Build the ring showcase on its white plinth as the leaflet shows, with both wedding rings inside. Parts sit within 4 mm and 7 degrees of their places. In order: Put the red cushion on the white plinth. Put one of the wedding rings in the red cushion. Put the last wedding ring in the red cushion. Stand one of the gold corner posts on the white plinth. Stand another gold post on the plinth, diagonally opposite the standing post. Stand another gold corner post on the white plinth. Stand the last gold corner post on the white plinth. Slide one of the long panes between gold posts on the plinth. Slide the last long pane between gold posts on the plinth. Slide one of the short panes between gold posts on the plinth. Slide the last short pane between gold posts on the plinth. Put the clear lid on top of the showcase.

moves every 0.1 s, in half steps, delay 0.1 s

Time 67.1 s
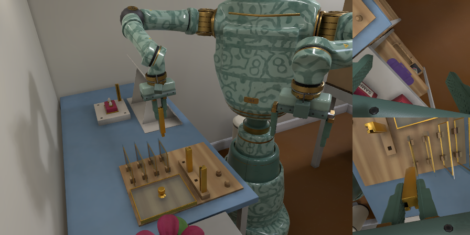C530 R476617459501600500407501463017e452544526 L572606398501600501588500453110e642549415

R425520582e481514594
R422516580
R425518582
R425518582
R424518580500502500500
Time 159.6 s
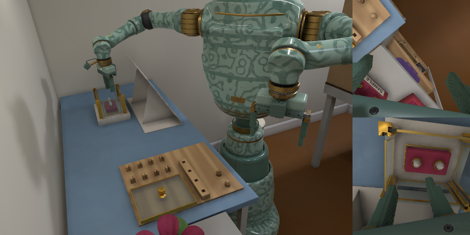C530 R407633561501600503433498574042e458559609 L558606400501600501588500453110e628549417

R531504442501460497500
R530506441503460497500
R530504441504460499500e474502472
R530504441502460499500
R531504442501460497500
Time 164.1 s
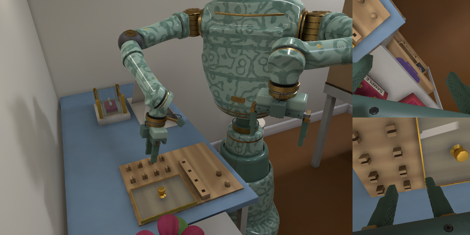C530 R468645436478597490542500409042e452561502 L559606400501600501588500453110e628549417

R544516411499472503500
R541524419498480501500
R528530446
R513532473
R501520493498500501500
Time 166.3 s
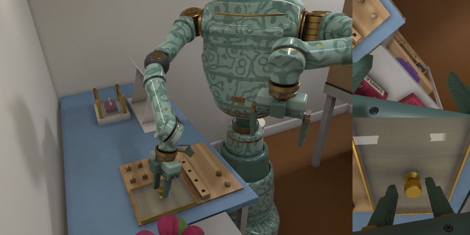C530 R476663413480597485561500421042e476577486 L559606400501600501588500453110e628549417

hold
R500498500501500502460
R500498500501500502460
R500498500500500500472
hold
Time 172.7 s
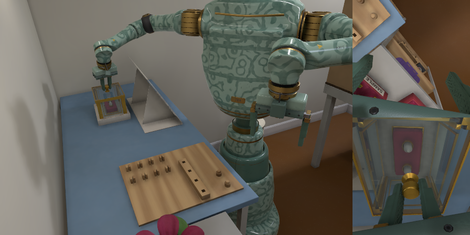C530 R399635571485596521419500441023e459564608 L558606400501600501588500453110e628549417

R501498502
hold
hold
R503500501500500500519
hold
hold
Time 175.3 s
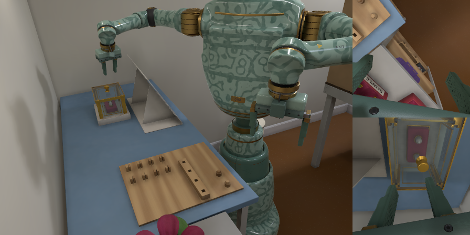C530 R408613569485596522419501441042e464557613 L558606400501600501588500453110e628548417

hold
hold
hold
hold
hold
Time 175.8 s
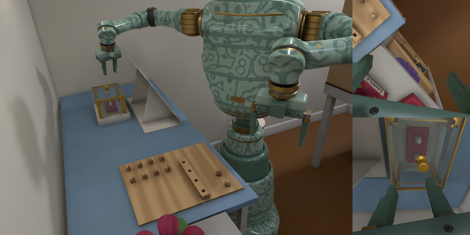C530 R408613569485596522419501441042e464557613 L558606400501600501588500453110e628548417

done
